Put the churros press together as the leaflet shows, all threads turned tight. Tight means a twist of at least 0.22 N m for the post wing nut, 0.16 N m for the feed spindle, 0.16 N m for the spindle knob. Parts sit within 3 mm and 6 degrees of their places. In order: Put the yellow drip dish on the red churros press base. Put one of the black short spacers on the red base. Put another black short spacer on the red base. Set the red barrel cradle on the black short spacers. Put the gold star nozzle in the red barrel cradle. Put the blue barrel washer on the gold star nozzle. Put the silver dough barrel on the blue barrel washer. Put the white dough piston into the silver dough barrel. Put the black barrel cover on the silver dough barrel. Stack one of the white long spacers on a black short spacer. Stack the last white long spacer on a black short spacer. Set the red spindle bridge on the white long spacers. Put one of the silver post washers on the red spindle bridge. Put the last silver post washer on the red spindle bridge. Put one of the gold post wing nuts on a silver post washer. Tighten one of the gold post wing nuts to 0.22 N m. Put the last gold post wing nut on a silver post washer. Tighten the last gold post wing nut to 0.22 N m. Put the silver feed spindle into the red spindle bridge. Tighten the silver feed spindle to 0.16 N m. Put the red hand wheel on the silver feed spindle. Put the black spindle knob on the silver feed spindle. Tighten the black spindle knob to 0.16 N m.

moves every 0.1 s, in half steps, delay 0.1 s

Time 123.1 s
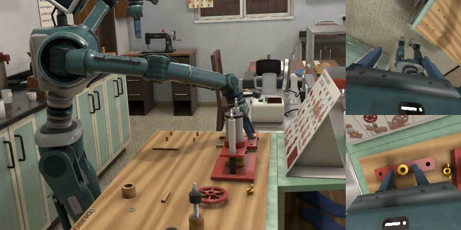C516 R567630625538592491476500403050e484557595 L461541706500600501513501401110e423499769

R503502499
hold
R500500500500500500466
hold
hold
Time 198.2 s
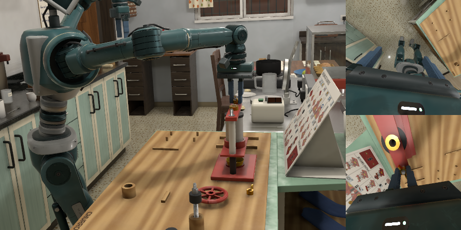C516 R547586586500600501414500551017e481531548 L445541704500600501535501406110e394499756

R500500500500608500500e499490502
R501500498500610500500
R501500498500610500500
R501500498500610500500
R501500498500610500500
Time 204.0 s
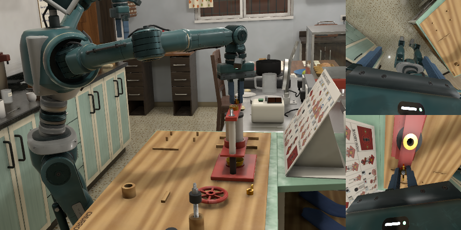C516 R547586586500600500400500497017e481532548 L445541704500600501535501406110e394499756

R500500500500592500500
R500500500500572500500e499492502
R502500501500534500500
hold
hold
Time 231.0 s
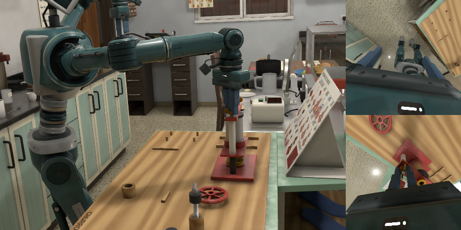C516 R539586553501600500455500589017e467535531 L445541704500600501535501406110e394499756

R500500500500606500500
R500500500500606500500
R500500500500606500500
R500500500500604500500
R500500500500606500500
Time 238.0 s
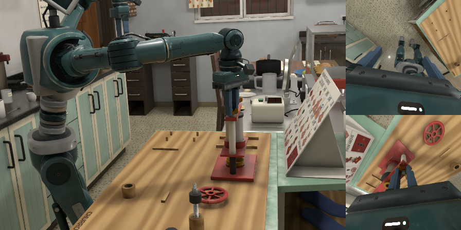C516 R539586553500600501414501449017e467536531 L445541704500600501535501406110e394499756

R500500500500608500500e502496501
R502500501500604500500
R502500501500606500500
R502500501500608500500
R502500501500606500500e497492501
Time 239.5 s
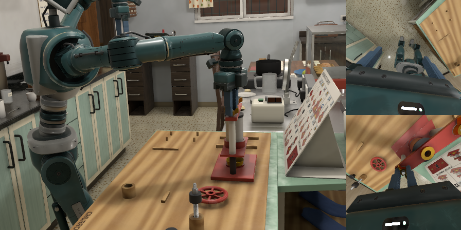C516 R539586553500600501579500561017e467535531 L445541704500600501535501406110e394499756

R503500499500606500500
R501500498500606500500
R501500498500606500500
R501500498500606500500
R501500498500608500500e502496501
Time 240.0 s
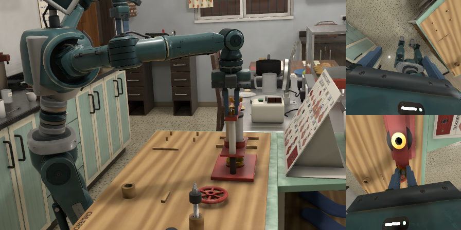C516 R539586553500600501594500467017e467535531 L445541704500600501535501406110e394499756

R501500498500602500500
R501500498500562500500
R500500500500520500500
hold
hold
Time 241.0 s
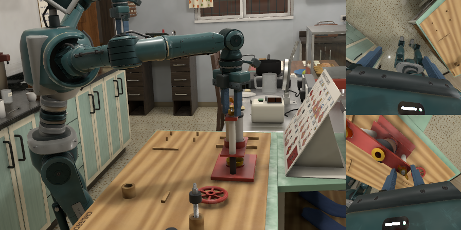C516 R539586553500600501561500420047e467534531 L445541704500600501535501406110e394499756

hold
R500500500500492500500
R500500500500456500500
R501500498500418500500
R501500498498398499500e500498500
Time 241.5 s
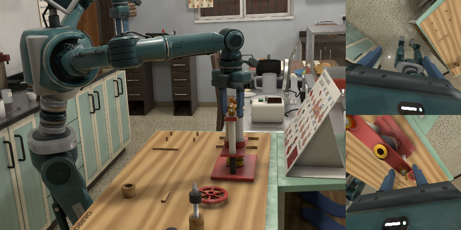C516 R539586553500600501583500444048e467535531 L445541704500600501535501406110e394499756

R500500500498394499500
R499498502500394500500
R500500500500394500500
R501500498500394500500
R500500500500392500500e499494502
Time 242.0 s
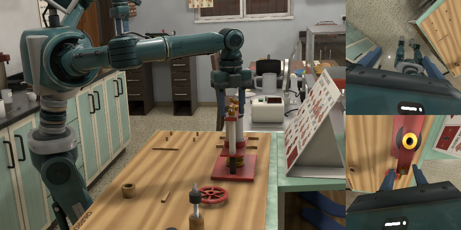C516 R539586553501600500592499538048e467535531 L445541704500600501535501406110e394499756

R500500500500394500500
R500498500500394500500
R500500500500394500500
R500500500500396500500
R500502500500394500500
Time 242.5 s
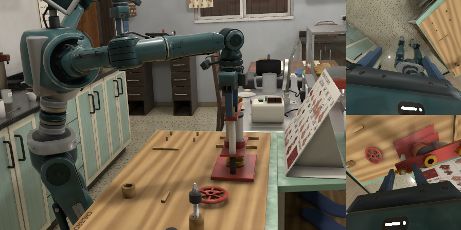C516 R539586553500600501517499598048e467535531 L445541704500600501535501406110e394499756

R500500500500396500500
R500500500500396500500e498498499
R500500500500392500500
R500500500501394498500
R500500500500396500500
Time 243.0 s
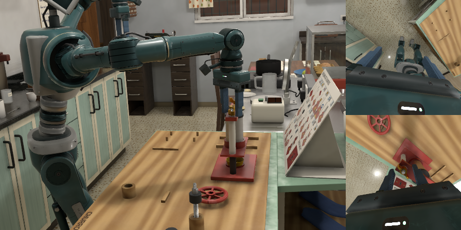C516 R539586553500600501427500568048e467536531 L445541704500600501535501406110e394499756

R500500500500394500500e502498501
R500500500500402500500
R500500500500438500500
R500500500500478500500
R500500500
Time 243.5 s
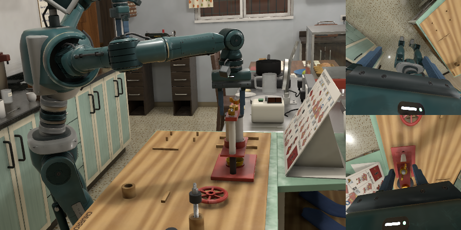C516 R539586553500600501400500508048e467536531 L445541704500600501535501406110e394499756

R500500500500500500461
hold
hold
hold
hold
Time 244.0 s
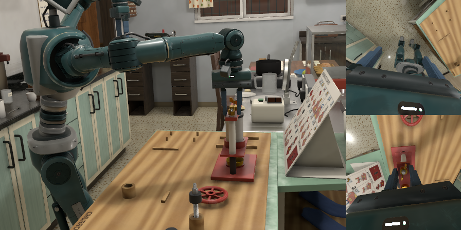C516 R539586553500600501400500508021e467536531 L445541704500600501535501406110e394499756

hold
hold
hold
R500500500500508500500
R500500500500544500500
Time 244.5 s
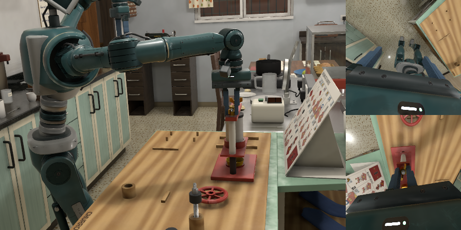C516 R539586553500600501401500510017e467536531 L445541704500600501535501406110e394499756

R502500501500584500500
R502500501500602500500e499492502
R502500501500604500500
R502500501500606500500
R500500500500604500500
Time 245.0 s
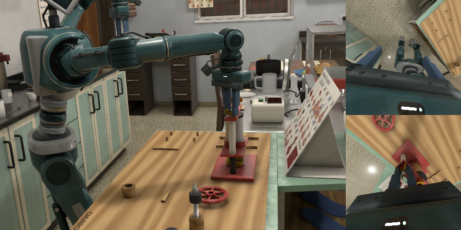C516 R539586553500600501446500584017e467535531 L445541704500600501535501406110e394499756

R500500500500604500500
R502500501500604500500
R502500501500606500500
R502500501500606500500e497492501
R500500500500604500500
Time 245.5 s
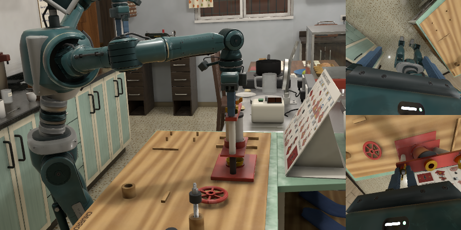C516 R539586553500600501541499591017e467535531 L445541704500600501535501406110e394499756

R500500500500604500500
R500500500500604500500
R500500500500604500500
R500500500500604500500
R500500500500604500500e502496501
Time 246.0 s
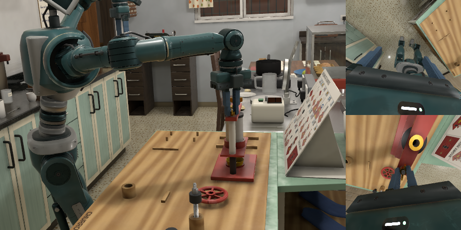C516 R539586553500600501598499517017e466535531 L445541704500600501535501406110e394499756

R500500500500606500500
R500500500500606500500
R500500500500604500500
R500500500500598500500e497492501
R500500500500560500500
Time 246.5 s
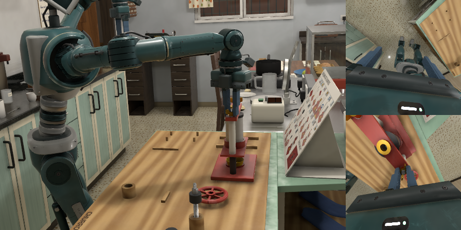C516 R539586553500600500570500429017e466534531 L445541704499600501535501406110e394499756

R500500500500524500500
hold
hold
R500500500500498500531
hold
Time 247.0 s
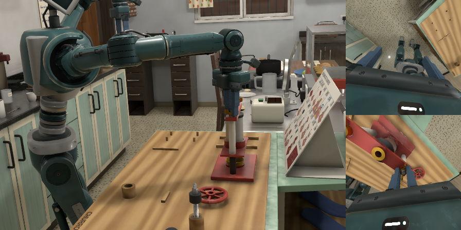C516 R539586553500600500563500422020e466534531 L445541704500600501535501406110e394499756

R500500500500500500500
hold
hold
hold
R500500500500494500500
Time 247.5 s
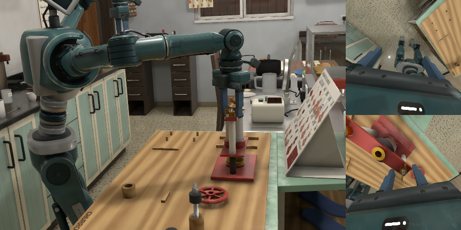C516 R539586553500600500563500422048e466534531 L445541704500600501535501406110e394499756

R500500500500458500500
R500500500500420500500
R500500500500404500500
R500500500500404500500
R500500500500402500500
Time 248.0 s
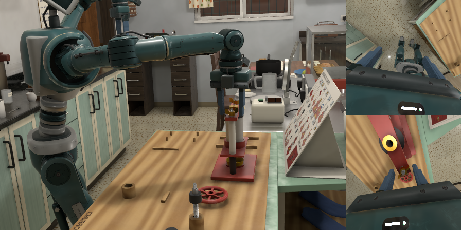C516 R539586553500600500595500470048e466534531 L445541704500600501535501406110e394499756

R500500500500400500500
R500500500500400500500e502498501
R501500498498400499500
R500500500498400499500
R500500500500402500500
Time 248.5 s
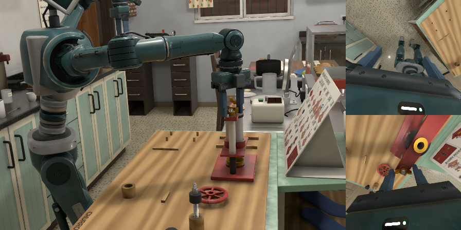C516 R539586553501600500575500566048e467535531 L445541704500600501535501406110e394499756

R500500500500402500500
R500500500500408500500e502498501
R500500500500444500500
R500500500500480500500
hold
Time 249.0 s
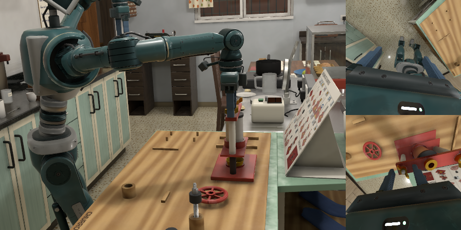C516 R539586553501600500522500598048e467535531 L445541704500600501535501406110e394499756

R500500500500500500461
hold
hold
hold
hold
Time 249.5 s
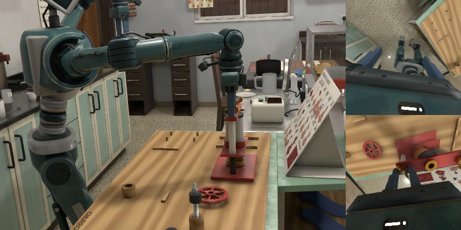C516 R539586553501600500522500598018e467535531 L445541704500600501535501406110e394499756

hold
R500500500500506500500
R500500500500536500500
R500500500500568500500
R500500500500582500500
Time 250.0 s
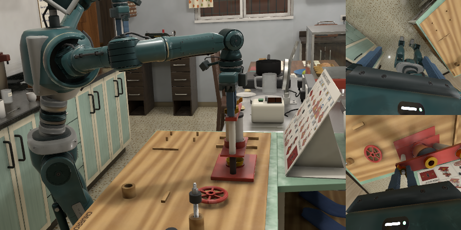C516 R539586553501600500547500588017e467535531 L445541704500600501535501406110e394499756

R500500500500584500500e499492502
R500500500500586500500
R500500500500582500500
R500500500500578500500
R500500500501572498500
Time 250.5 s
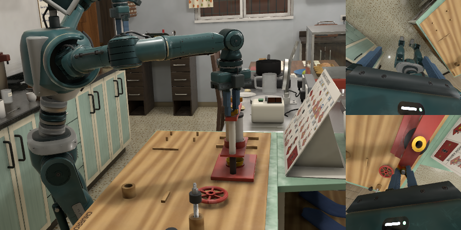C516 R539586553500600500595500533017e467534531 L445541704500600501535501406110e394499756

R500500500501570498500
R500500500500564500500
R500500500500544500500
hold
hold
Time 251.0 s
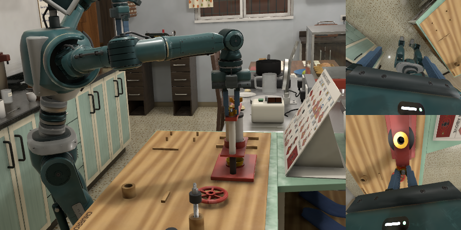C516 R539587553501600500600499492018e466535531 L445541704500600501535501406110e394499756

hold
R500500500500506500516
hold
hold
hold
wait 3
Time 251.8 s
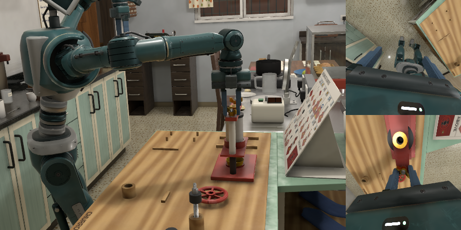C516 R539587553501600500599499490034e466535531 L445541704500600501535501406110e394499756

hold
hold
hold
R500476500
R501450498500498500518
R497438492500486500500
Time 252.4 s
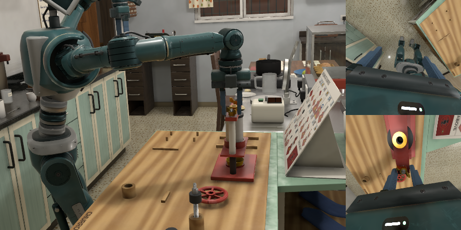C516 R539583553501600500599499489034e467534531 L445541704500600501535501406110e394499756

R491442481500474500500
R477476448500466500500
R463512420500460500500
R457528406500458500500
R456528403500458500500
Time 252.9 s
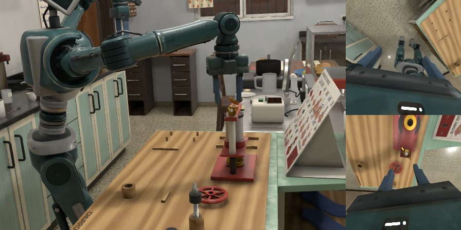C516 R533576540501600500598499518052e459537525 L445541704500600501535501406110e394499756

R457528404499458502500
R457528406499458502500
R457528406500458500500
R456528403500456500500
R457528406498458499500
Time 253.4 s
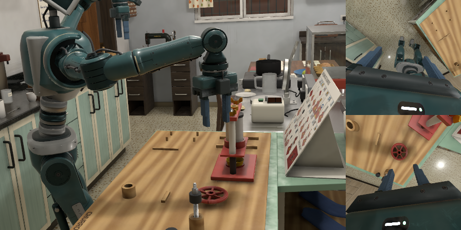C516 R522584513501600501584499555052e447546518 L445541704500600501535501406110e394499756

R458528409498458499500
R457528406499456502500
R457530406499456502500
R462534413498458499500
R465538425498460499500
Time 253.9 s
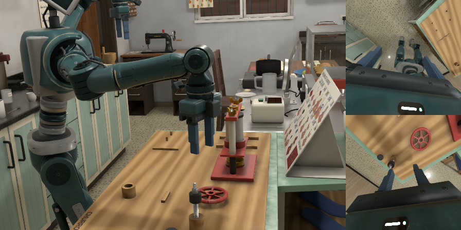C516 R512591490500600501559499581052e443550517 L445541704500600501535501406110e394499756

R479540453500468500500
R491538481499478502500
R500522496499488502500
hold
hold
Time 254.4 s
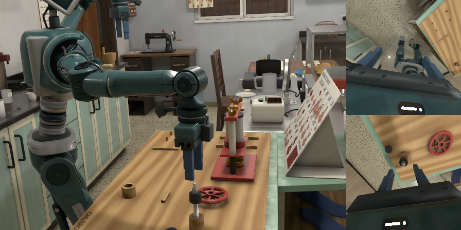C516 R507601479499600501536499593052e442550516 L445541704500600501535501406110e394499756

hold
hold
R499516502
R499534502501502498500
R497544501
R500546500
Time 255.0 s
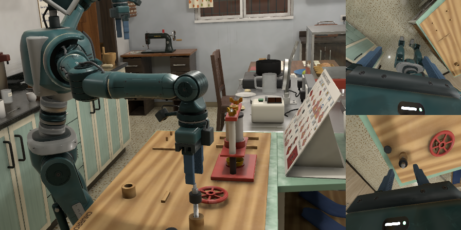C516 R507605479500600501537499593052e442550516 L445541704500600501535501406110e394499756

R500544500
R500542500
R500534500
R500522500500500500500
R500512500
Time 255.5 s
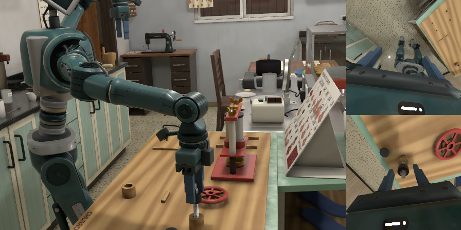C516 R507616479500600501537499593052e443550517 L445541704500600501535501406110e394499756

R500504500
hold
R500498500500500500466
hold
R500500500
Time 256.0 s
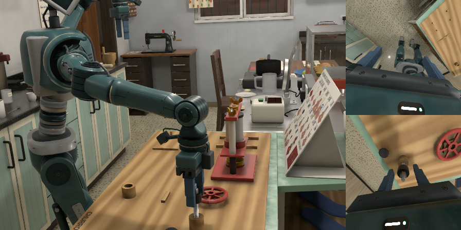C516 R507617479500600501537499593047e443550517 L445541704500600501535501406110e394499756

hold
hold
hold
hold
hold
R500476500
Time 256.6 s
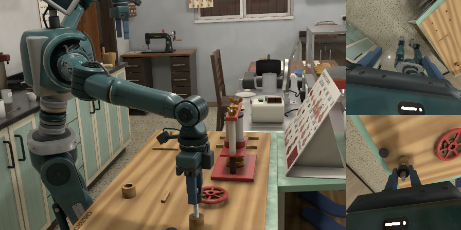C516 R507617479500600501537499593029e443550517 L445541704500600501535501406110e394499756

R500450500
R502438501
R502434501500496500500
R502436505500480500500
R503440517499458502500
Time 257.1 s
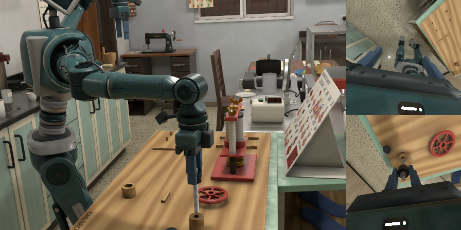C516 R507603479501600501534499594029e442550516 L445541704500600501535501406110e394499756

R512448547499440502500
R520454577500430500500
R525458592500426500500
R526458595502424501500
R526458595502422501500
